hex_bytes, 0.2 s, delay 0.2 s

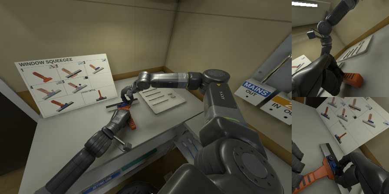R -84 463 459, 0 100 0, -86 0 50, 24, tips 15 27 125, 23 66 126, 6 66 125, -10 40 65, -21 39 59. L -59 469 334, 21 79 57, -28 61 -74, 0, tips 21 -44 80, 17 -51 125, 6 -44 74, -10 -40 66, -22 -39 60. Base. Head -39 36. Camera 1300, 5 67 74, 100 -8 0

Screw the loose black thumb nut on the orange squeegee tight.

8018008057F780DBCEF9581D9187887E87787D67F37767C08018007D880C8007E6800800800800800800FFF800800800800800800800800800800800800800800800800800800800800
